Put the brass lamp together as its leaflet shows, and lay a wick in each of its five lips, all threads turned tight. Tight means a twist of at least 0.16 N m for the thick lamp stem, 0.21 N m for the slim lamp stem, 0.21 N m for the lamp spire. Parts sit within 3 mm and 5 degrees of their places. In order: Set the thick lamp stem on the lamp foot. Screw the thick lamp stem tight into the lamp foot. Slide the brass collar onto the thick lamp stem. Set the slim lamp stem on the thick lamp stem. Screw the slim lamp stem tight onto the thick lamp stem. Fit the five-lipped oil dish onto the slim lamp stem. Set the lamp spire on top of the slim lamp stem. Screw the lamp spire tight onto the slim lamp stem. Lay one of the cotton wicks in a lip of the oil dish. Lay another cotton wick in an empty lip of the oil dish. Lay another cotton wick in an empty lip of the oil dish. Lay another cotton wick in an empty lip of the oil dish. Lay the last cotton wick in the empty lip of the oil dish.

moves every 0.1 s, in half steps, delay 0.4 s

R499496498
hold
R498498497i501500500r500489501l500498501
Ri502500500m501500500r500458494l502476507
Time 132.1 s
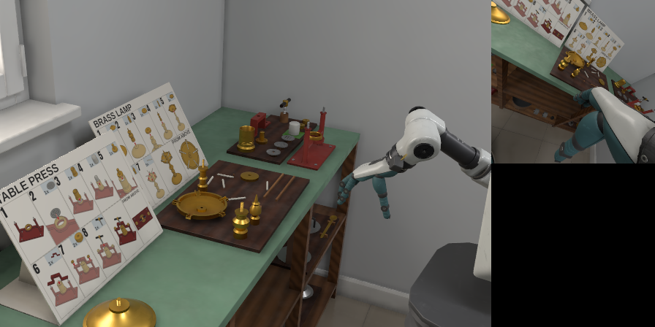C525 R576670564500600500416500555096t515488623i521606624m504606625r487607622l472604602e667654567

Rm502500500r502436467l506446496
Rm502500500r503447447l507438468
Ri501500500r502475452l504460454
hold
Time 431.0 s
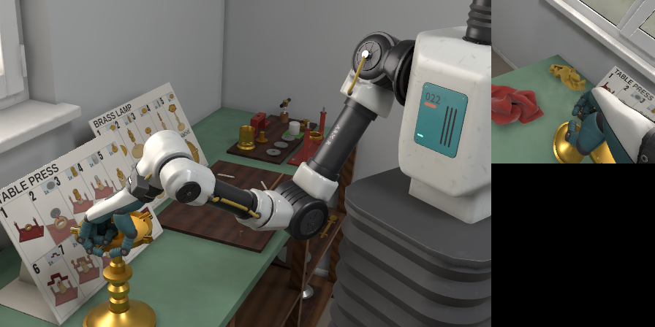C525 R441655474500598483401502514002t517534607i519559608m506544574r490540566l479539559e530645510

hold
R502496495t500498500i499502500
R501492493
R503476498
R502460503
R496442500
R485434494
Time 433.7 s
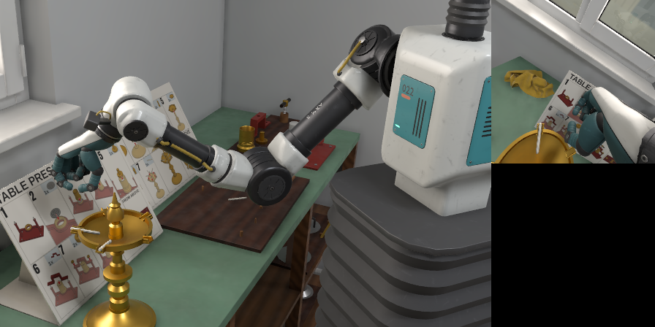C525 R420640508496598483406502533005t517533607i518561608m506544574r490540566l479539559e512633523

B504485453
B503489466
B501493479
hold
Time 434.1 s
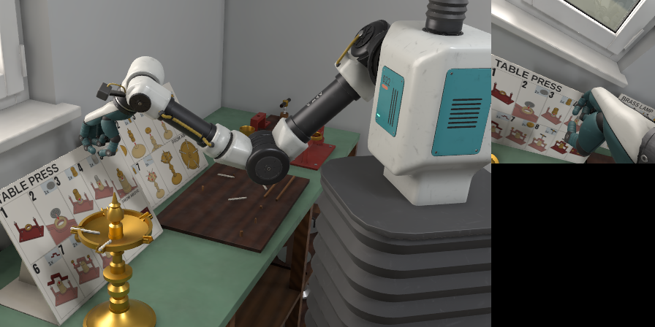C525 R420641552493598484415502552005t517533607i518561608m506544574r490540566l479539559e514634547

hold
hold
hold
hold
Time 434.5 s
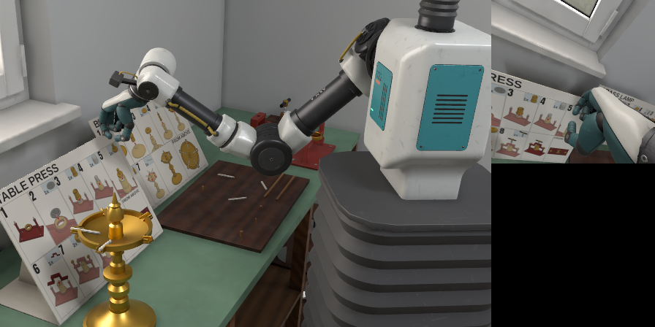C525 R425640575491598485421502562005t517533607i518561608m506544574r490540566l479539559e517634559

hold
hold
hold
hold
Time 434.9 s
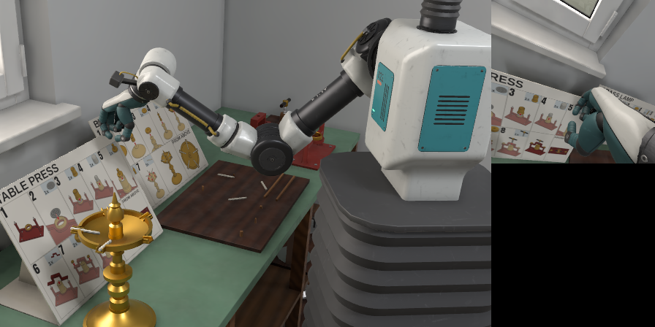C525 R425640574491599485421502561005t517533607i518561608m506544574r490540566l479539559e517633559

R511502508500508500500
R520510523500516500500
R530516536500522500500
R534520545502528499500
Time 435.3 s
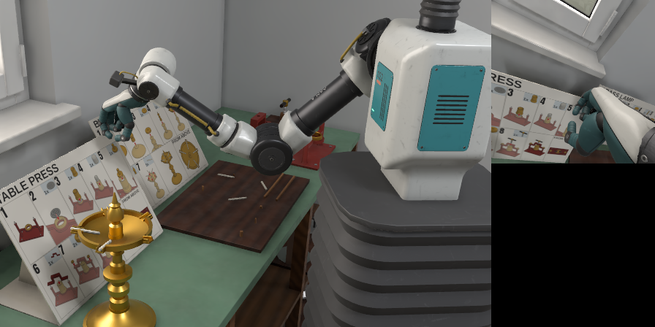C525 R425640575491599485421502561005t517533607i518561608m506544574r490540566l479539559e517633559

R539524549502532499500
R544528553502536499500
R546528557502538499500
R546528557502538499500
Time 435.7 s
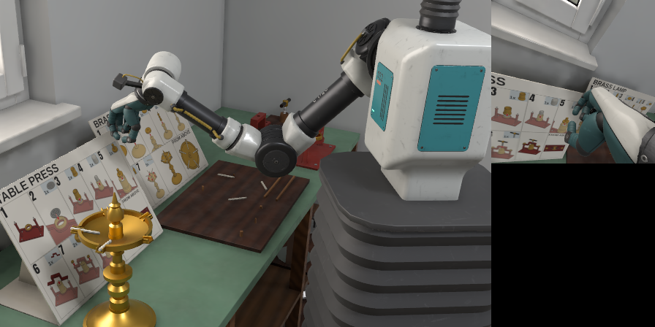C525 R429644581489599486430502571005t517533607i518561608m506544574r490540566l479539559e520636562

R543528556500538500500
R543530556499538498500
R546530557501538497500
R546530557502538499500
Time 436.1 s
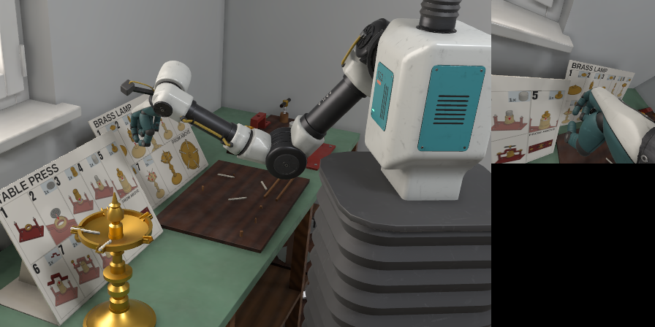C525 R438650593487599491451502587005t517533607i518561608m506544574r490540566l479539559e526639568

R548530556502536499500
R549528555501536497500
R551528554501538497500
R552528551500538500500
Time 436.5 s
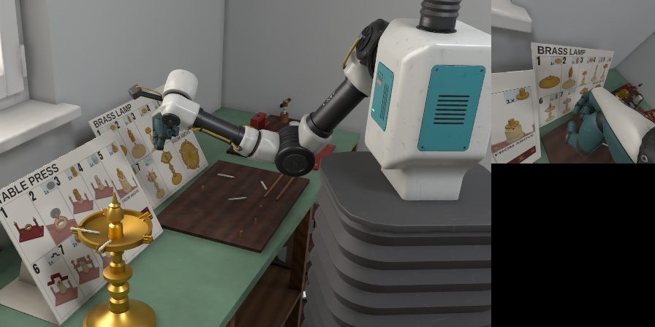C525 R447657606486599495478502598005t517533607i518561608m506544574r490540566l479539559e533641576

R555530552500538500500
R556528551499538498500
R558528550501538497500
R560528546501538497500
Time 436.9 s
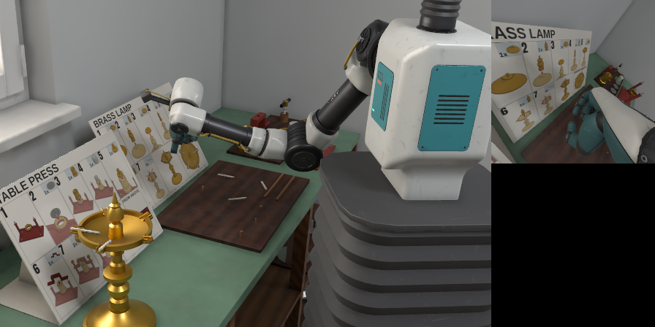C525 R456664617486599498502502600005t517533607i518561608m506544574r490540566l479539559e539641584

R562530545499538498500
R562528545499538498500
R564528544499536498500
R567528542500536500500
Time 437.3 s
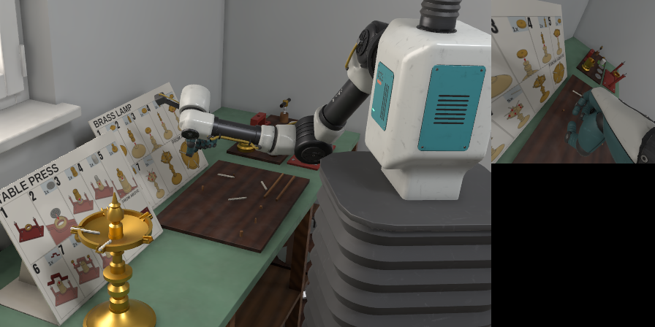C525 R469672630486599503534502594005t517533607i518561608m506544574r490540566l479539559e545640592

R570530543500538500500
R567528542499538498500
R567528542499538498500
R567528542499538498500
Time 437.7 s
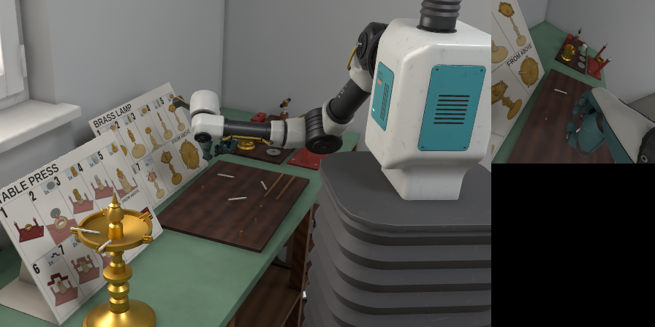C525 R483679640488599505558502581005t517533607i518561608m506544574r490540566l479539559e552637601

R568530544499538498500
R567528542499538498500
R566528541499536498500
R560528537500532500500
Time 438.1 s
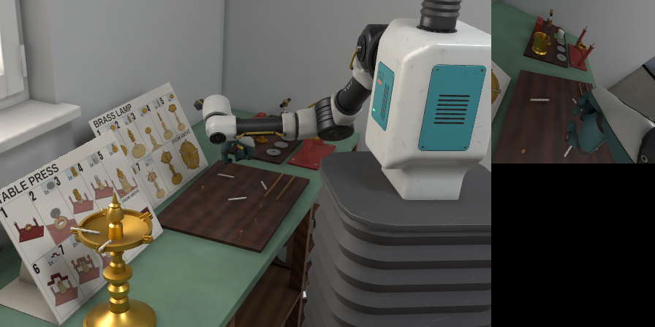C525 R498686650491599508579502561005t517533607i518561608m506544574r490540566l479539559e560632610

R546534529500526500500
R531542519500518500500
R515538506500508500500
R504526500500502500500
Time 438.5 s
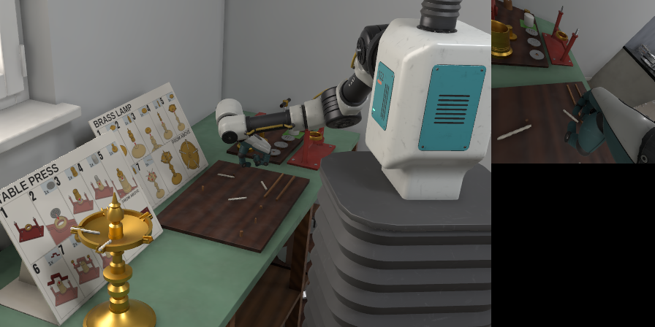C525 R512693660494599509593502537005t517533607i518561608m506544574r490540566l479539559e564626617

R501512497
hold
hold
R503504496
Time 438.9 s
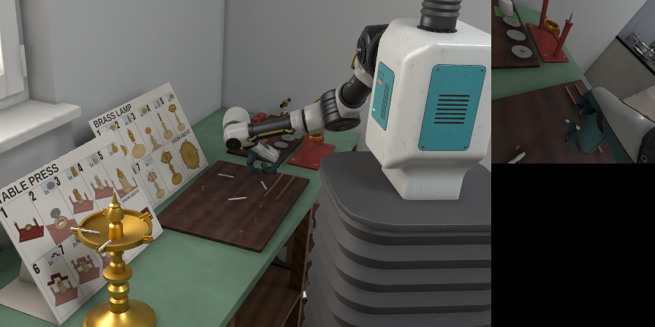C525 R518702664495599510596502527005t517533607i518561608m506544574r490540566l479539559e564627615

R503512494
R503518494500502500500
R504522495
R503516496
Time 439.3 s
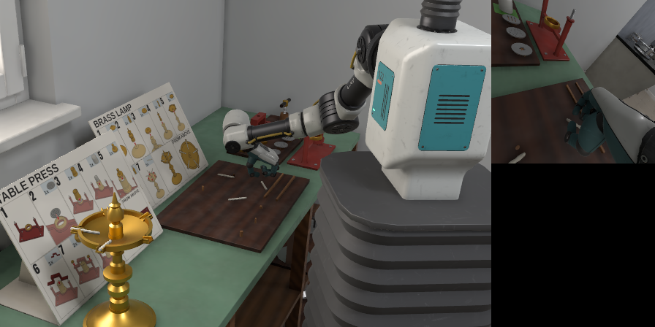C525 R518703664495599510596502527005t517533607i518561608m506544574r490540566l479539559e563628614

R501506497
hold
hold
Rt500505500i500495500
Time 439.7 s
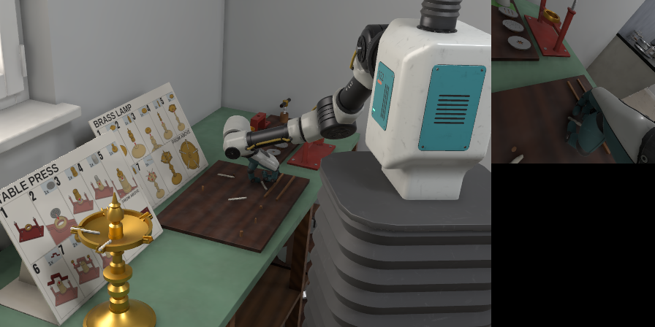C525 R519708663495599509597502526005t517533607i518561608m506544574r490540566l479539559e561631611

hold
hold
Ri500495500
Ri501495500
Rt500501500i501495500
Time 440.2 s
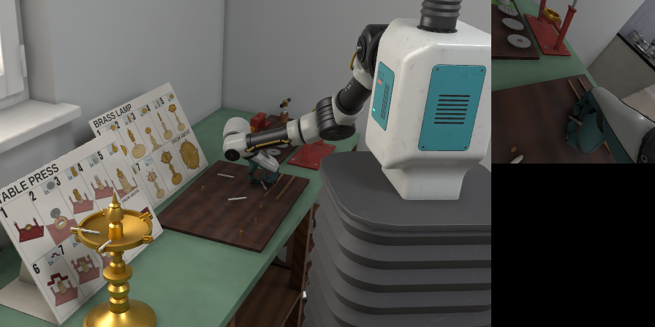C525 R519709663495599510597502526005t517533607i518561608m506544574r490540566l479539559e561632610

Rt500497500i500499500
Rt500500498i500498498
Rt501503497i501497497m500500497r500500497l500500497
Rt501505498i501496498
